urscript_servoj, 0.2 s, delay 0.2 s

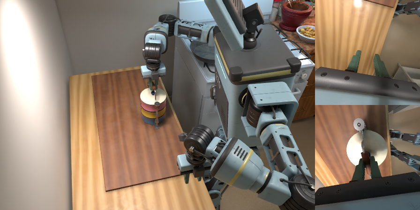R joints 98 35 -83 114 91 -95 158, 387 -123 223, 0 1 -100, -98 -19 0, 15. L joints 95 93 -73 131 99 -100 -42, 274 422 261, -1 0 -100, -99 -17 1, 35. Torso joints 511. Base. Camera 427 924 1097, -4 -72 -69, -100 5 0
servoj([1.7060, 0.6120, -1.4557, 1.9905, 1.5963, -1.6614, 2.7580]) # right
rq_move(220) # right
servoj([1.6604, 1.6286, -1.2687, 2.2832, 1.7314, -1.7491, -0.7351]) # left
rq_move(175) # left
set_torso([0.511])
set_base([0.000, 0.000, 0.0000])

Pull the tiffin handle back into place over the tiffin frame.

servoj([1.7289, 0.6002, -1.4363, 1.9860, 1.6257, -1.6843, 2.7692]) # right
rq_move(238) # right
servoj([1.6598, 1.6337, -1.2695, 2.2860, 1.7317, -1.7472, -0.7374]) # left
